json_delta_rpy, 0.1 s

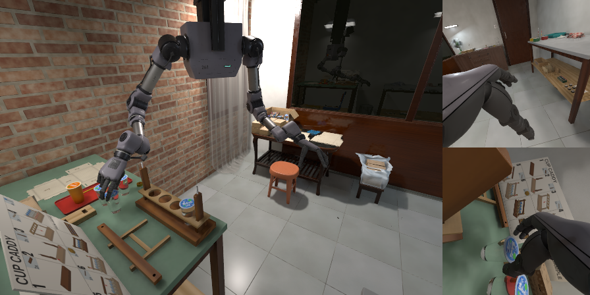R 341 -569 897, -4 -42 -91, 94 -32 10, 67, tips 15 6 124, 24 88 125, 5 89 125, -11 40 66, -27 38 59. L 457 353 874, 44 -22 -87, -75 -62 -23, 96, tips 15 12 123, 26 -105 124, 5 -106 125, -16 -106 122, -40 -102 103. Base. Camera 1137 -369 1380, -86 31 -40, 35 94 -3

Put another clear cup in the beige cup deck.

{"right": {"position": {"x": 0.0, "y": 0.0, "z": -2.3}, "grip": 0.71}}
